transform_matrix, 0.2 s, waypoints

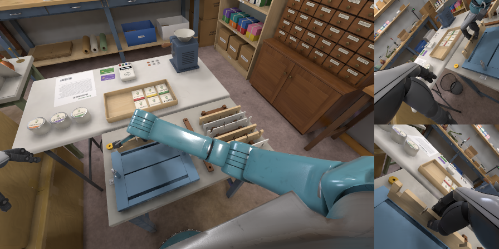R 527 2 90, 0 0 -100, 100 0 0, 5, tips 15 36 124, 24 56 126, 6 56 125. L 413 313 218, 1 0 -100, -94 34 0, 96, tips 15 12 123, 21 -106 124, 4 -106 125. Base. Camera 133 -27 622, 58 -22 -79, -36 -93 0
right matrix: 0.000 1.000 -0.004 0.527 1.000 0.000 -0.003 0.002 -0.003 -0.004 -1.000 0.090; gripper: 0.005; thumb: 0.015 0.036 0.124; index: 0.024 0.056 0.126; middle: 0.006 0.056 0.125
left matrix: -0.337 -0.942 0.006 0.413 -0.942 0.337 0.004 0.313 -0.006 -0.004 -1.000 0.218; gripper: 0.096; thumb: 0.015 0.012 0.123; index: 0.021 -0.106 0.124; middle: 0.004 -0.106 0.125
base: 0.000 0.000 0.000

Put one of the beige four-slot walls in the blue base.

right matrix: -0.001 1.000 -0.001 0.527 1.000 0.001 0.001 0.002 0.001 -0.001 -1.000 0.081; gripper: 0.000; thumb: 0.018 0.051 0.119; index: 0.022 0.048 0.122; middle: 0.005 0.049 0.122
left matrix: -0.337 -0.942 0.006 0.413 -0.942 0.337 0.004 0.313 -0.006 -0.005 -1.000 0.218
